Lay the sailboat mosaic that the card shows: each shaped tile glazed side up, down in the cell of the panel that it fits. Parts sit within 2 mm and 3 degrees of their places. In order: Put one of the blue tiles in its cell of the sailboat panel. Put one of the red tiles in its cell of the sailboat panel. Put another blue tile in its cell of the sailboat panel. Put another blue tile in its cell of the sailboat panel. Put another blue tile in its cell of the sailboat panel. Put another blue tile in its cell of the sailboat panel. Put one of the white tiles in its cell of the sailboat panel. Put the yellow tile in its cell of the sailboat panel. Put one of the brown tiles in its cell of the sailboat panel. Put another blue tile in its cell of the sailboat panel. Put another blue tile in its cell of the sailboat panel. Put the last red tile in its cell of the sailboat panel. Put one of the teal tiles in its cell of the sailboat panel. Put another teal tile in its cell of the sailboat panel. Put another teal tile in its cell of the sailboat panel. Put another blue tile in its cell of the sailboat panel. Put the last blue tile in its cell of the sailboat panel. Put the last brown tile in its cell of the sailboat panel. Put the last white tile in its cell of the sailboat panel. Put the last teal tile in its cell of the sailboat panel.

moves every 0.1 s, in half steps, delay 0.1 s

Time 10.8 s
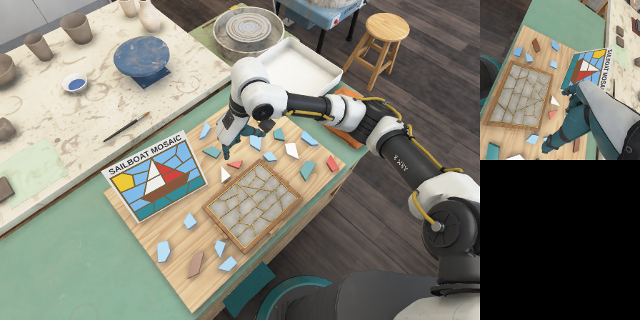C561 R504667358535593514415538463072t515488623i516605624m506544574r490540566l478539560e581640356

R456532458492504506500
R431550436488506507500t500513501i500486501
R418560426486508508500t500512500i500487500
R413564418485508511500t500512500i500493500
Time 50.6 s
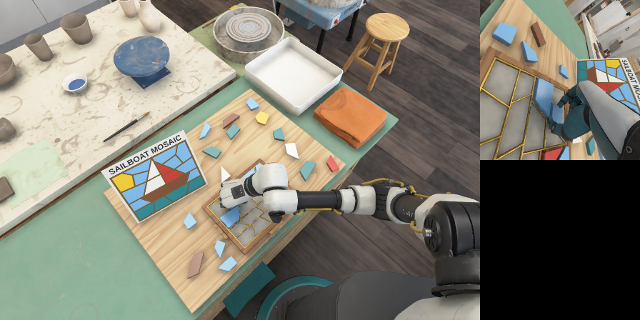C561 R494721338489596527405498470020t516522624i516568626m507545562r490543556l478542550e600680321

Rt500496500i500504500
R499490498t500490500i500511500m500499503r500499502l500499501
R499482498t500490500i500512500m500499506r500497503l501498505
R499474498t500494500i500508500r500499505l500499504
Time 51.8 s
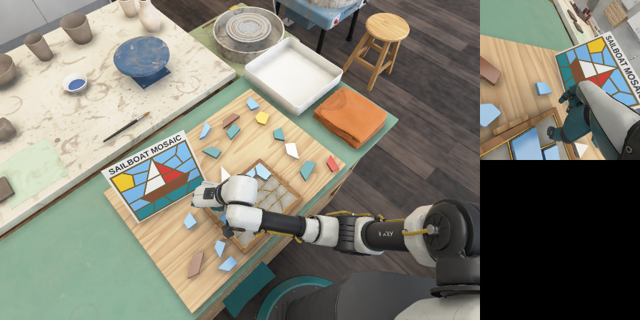C561 R474715330500599511403498523036t516512625i515581626m506544574r490540566l479539559e574688301

R433500466487548506500
R454498474492534506500
R470498480496522506500
R486498488499512503500
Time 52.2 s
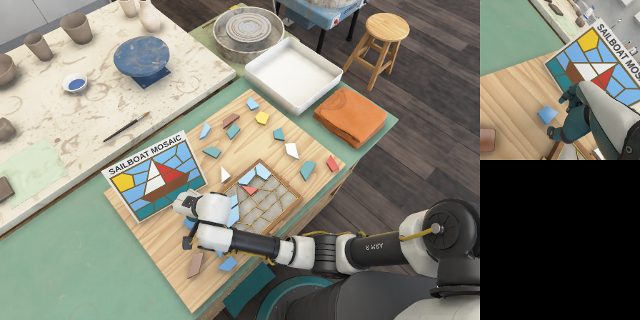C561 R461715324499600502414498552036t516512625i515581626m506544574r490540566l479539559e557685287

hold
R502496499
hold
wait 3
R504496498
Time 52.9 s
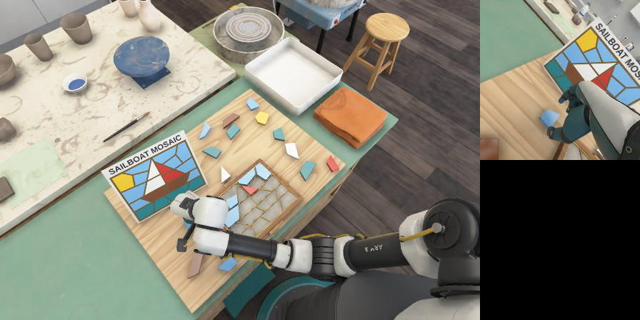C561 R459716323498600502416498555036t516512625i515581626m506544574r490540566l479539559e555685286

hold
hold
hold
R501516497t499505500i499495500
R501536497
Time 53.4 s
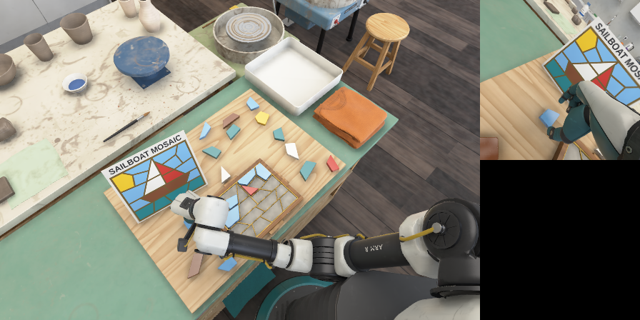C561 R460716323498600502416498555036t516512625i515581626m506544574r490540566l479539559e556685286

R503538497
R501526497t500504500i500493500
R501516497t500504500i500493500
R501508497t500504500i500492500
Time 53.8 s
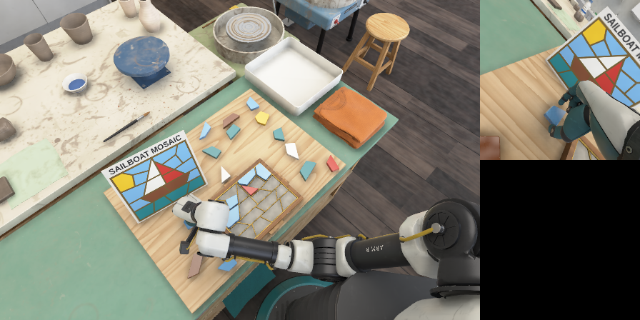C561 R460723323498600502416498555028t515517625i515576626m506544574r490540566l479539559e557685285

Rt500504500i500492500
R502498499t500505500i500492500
Rt500502500i500495499
Rt501508498i502490497m500500499r500500499l500500499
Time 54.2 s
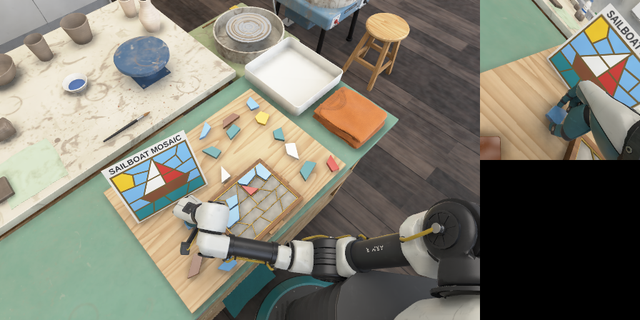C561 R460724323498600502416498555021t515520625i515569627m506544574r490540566l479539559e557686285

Rt501514497i502486496m500500497r500500497l501500497
R501494497t501516496i502485495
R501484497t501517496i502484495m500500497r500500497l501501497
R501474497m500500497r500500497l501501497
